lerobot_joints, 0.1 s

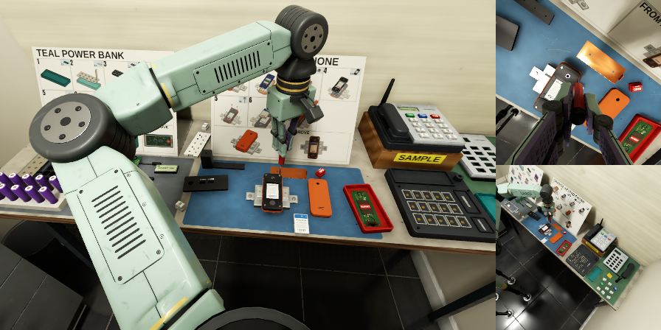R joints -49 105 74 105 71 101 86, 681 -52 945, 0 0 -100, 55 -84 0, 13. Torso joints 588. Base. Head 4 45. Camera 237 5 1320, 70 5 -71, 6 -100 0
{"j1.pos": -48.8, "j2.pos": 105.3, "j3.pos": 73.9, "j4.pos": 105.3, "j5.pos": 70.9, "j6.pos": 100.8, "j7.pos": 86.4, "grip.pos": 11, "t1.pos": 588.3, "forward.pos": 0.0, "left.pos": 0.0, "turn_left.pos": 0.0, "pan.pos": 3.7, "tilt.pos": 45.3}

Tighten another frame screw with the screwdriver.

{"j1.pos": -48.8, "j2.pos": 104.6, "j3.pos": 73.8, "j4.pos": 105.5, "j5.pos": 71.3, "j6.pos": 100.9, "j7.pos": 114.9, "grip.pos": 0, "t1.pos": 588.5, "forward.pos": 0.1, "left.pos": -0.2, "turn_left.pos": 0.0, "pan.pos": 3.6, "tilt.pos": 45.2}
